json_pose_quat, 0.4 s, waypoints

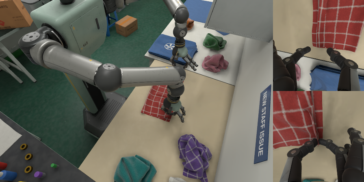R 637 -45 822, 3 0 -100, 99 15 3, 0, tips 0 -10 143, 23 78 145, 0 7 144, -23 78 145. L 571 267 894, 22 -11 -97, -98 -2 -22, 41, tips 0 31 145, 23 -102 129, 0 -28 146, -23 -101 130. Base. Camera 689 -464 1592, -32 49 -81, 87 49 -4
{"right": {"position": [0.637, -0.045, 0.822], "rotation": [0.014, 0.652, 0.758, 0.009], "gripper": 0.000, "thumb": [0.000, -0.010, 0.143], "index": [0.023, 0.078, 0.145], "middle": [0.000, 0.007, 0.144], "ring": [-0.023, 0.078, 0.145]}, "left": {"position": [0.571, 0.267, 0.894], "rotation": [0.041, -0.704, 0.699, -0.117], "gripper": 0.041, "thumb": [0.000, 0.031, 0.145], "index": [0.023, -0.102, 0.129], "middle": [0.000, -0.028, 0.146], "ring": [-0.023, -0.101, 0.130]}, "base": [0.000, 0.000, 0.000]}

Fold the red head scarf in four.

{"right": {"position": [0.633, -0.040, 0.871], "rotation": [0.052, 0.636, 0.768, 0.055], "thumb": [0.000, 0.009, 0.133], "middle": [0.000, -0.020, 0.128], "ring": [-0.023, 0.077, 0.145]}, "left": {"position": [0.563, 0.281, 0.924], "rotation": [0.002, -0.748, 0.632, -0.204], "gripper": 0.040, "thumb": [0.000, 0.030, 0.145], "index": [0.023, -0.103, 0.130], "middle": [0.000, -0.028, 0.147], "ring": [-0.023, -0.103, 0.129]}}
